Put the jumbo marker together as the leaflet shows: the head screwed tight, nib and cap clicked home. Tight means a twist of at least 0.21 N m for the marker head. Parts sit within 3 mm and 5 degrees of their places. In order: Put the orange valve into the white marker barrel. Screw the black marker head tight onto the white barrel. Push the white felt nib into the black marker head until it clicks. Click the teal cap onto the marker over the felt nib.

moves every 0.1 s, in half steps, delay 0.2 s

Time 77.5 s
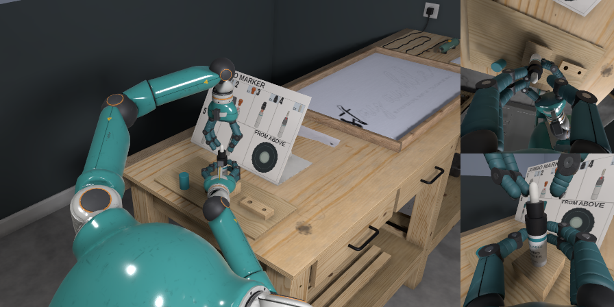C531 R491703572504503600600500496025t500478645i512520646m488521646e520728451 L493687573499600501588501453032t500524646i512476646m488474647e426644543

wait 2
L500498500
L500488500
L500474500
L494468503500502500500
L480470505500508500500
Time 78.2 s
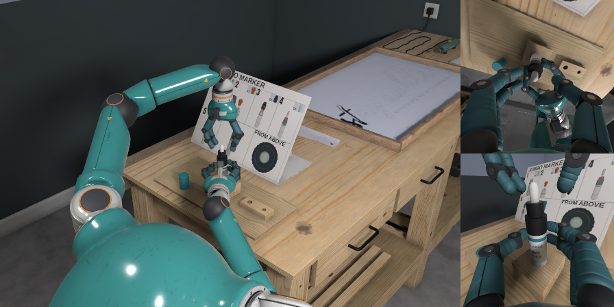C531 R491703572504503600600500496025t500478645i512520646m488521646e520728451 L493686573499600501588501453046t500532646i512469646m488469647e426644543

L461482509500516500500
L441498514500524500500
L429516515500532500500
L429530515500536498500e435506494
L435540515500536498500e436512492
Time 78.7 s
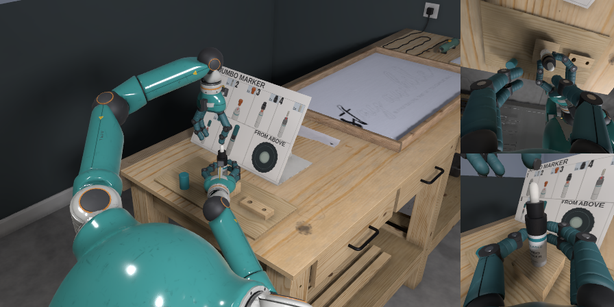C531 R491703572504503600600500496025t500478645i512520646m488521646e520728451 L484680576499600501581501441046t500532646i512469646m488469647e421642542

L443544514500536500500
L447554513500538500500
L455562512500536500500
L465570509500534500500
Rt500528487i500479492 L476574505500530500500
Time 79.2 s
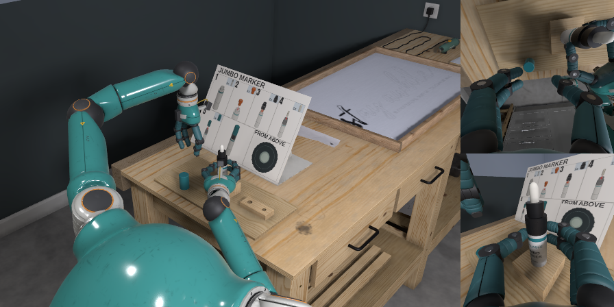C531 R491703572504503600600500496025t500478645i512520646m488521646e520728452 L467693579500600500555500417046t500532646i512469646m488469647e405646540

L488568504500522500500
L494552503500512500500
L498530500
L500512500
hold
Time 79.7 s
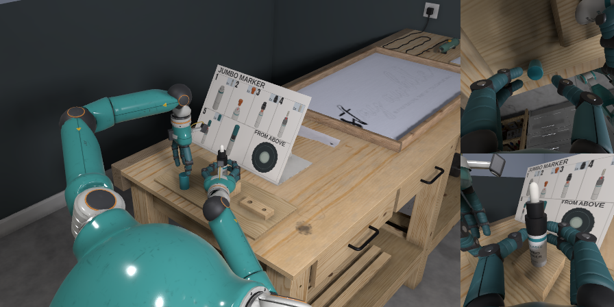C531 R491703572504503600600500496025t500478645i512520646m488521646e520728452 L463710580500600500537500407046t500532646i512469646m488469647e399652540

hold
L498516502
L496532503
L496538503
L498536502t500495500i500504501m500505500
L500534500t500494500i500505501m500506500
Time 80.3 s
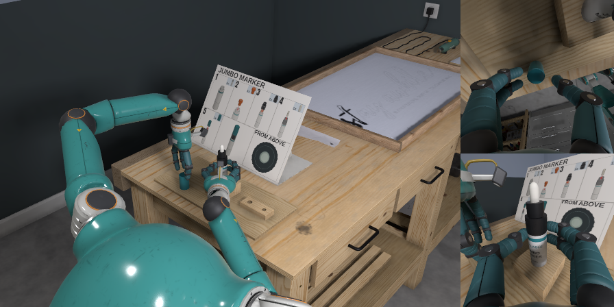C531 R491703572504503600600500496025t500478645i512520646m488521646e520728452 L462714581500600500537500407046t500532646i512469646m488469647e398653540

L500528500i500505500
L500516500t500494500i500506500m500506500e500496498
L500506502t500494500i500506500m500506500
Lt500494500i500506500m500506500
Lt500494500i500506500m500506500
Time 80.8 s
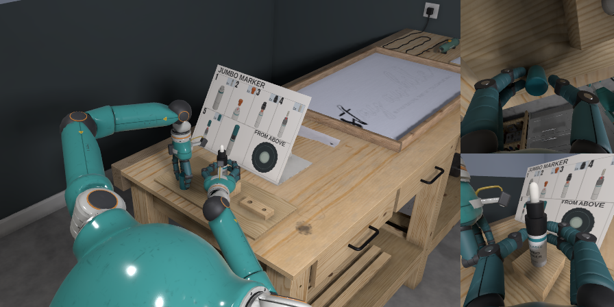C531 R491703572504503600600500496025t500478645i512520646m488521646e520728452 L462722581500600500537500407034t500526646i512474647m488475647e398655540

Lt500499500i500506500m500501500
Lt500496499i500503499m500503499
L500498500t500490496i500507497m500508497
L502484500t500484494i500510496m500512496
L504464499500502500500t500487495i500508497m500510497
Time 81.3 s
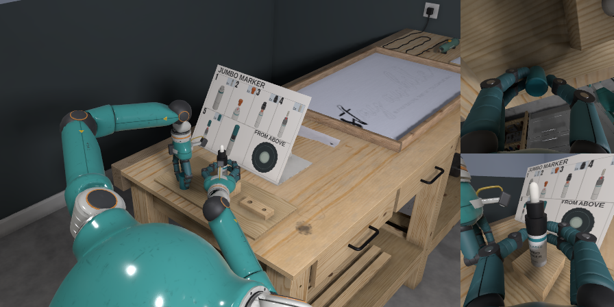C531 R491703572504503600600500496025t500478645i512520646m488521646e520728452 L462722581500600500537500407026t500522646i512480648m488479647e399655540

L514442496500506500500i500508497
L527422492500510500500i500509497
L539412491500514502500m500510497
L545408490502516502500
L551410487502516502500
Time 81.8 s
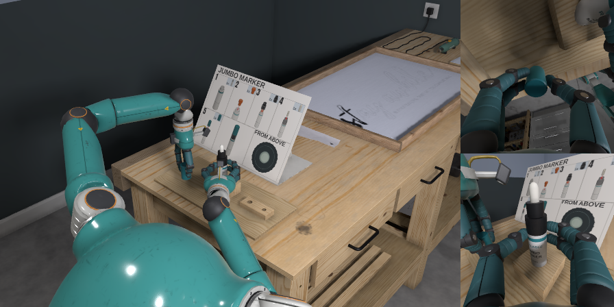C531 R491703572504503600600500496025t500478645i512520646m488521646e520728452 L465710580500600500533500406023t500520645i512480647m488479647e400652540

L555412487502516500500t500487496m500511497
L557416486500516500500t500487495i500510497e561464502
L559420488500516502500
L555436489502514502500t500486495m500512496
L549456490502510500500
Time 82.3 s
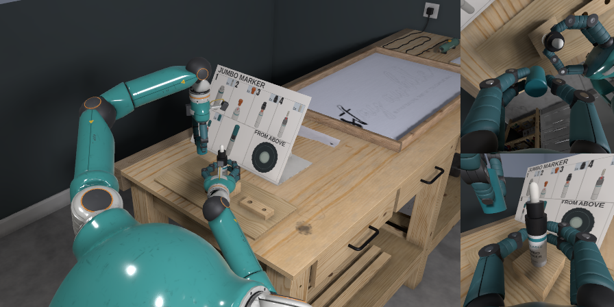C531 R491703572504503600600500496025t500478645i512520646m488521646e520728452 L478687577500600502520502402023t500520645i512481647m488479647e414644542

L539478491500506500500i500511497
L531500494500504500500
L520522497502504500500t500485495i500511496m500513496
L508536499
L502538500t500485494i500512496
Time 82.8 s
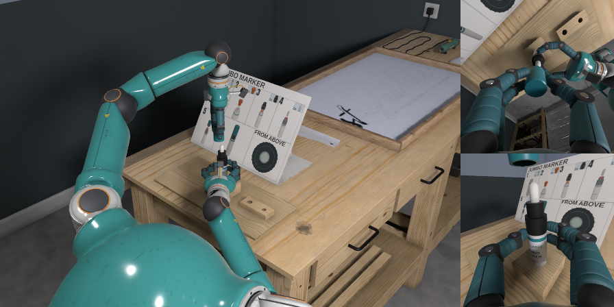C531 R491703572504503600600500496025t500478645i512520646m488521646e520728451 L491675574499600503510503401023t500520645i512481647m488479647e427640541

L500532500t500484494
L500518500
hold
hold
L500504500498500500500
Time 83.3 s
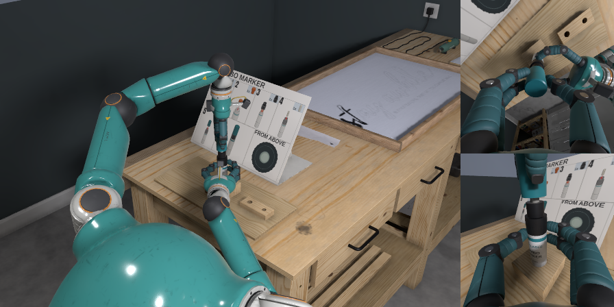C531 R491703572504503600600500496025t500478645i512520646m488521646e520728451 L493683573499600503509503400023t500520645i512481647m488480647e426643543

L502510502496500503500
L502514502
L500514500
hold
hold
